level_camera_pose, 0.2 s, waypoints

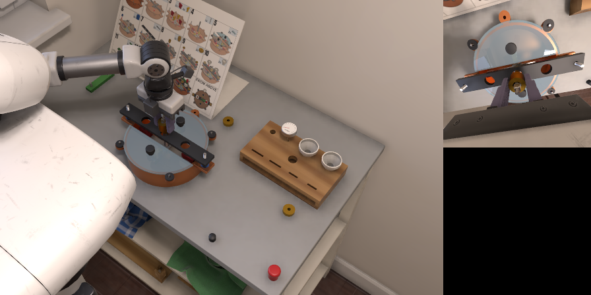R -141 1000 838, 1 100 0, 80 0 -60, 31. Base. Camera 1949, 0 80 61, 100 -1 0
R465750460501600500580500440031 B500500500

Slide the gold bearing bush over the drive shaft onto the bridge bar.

R465752460502600504580500440000
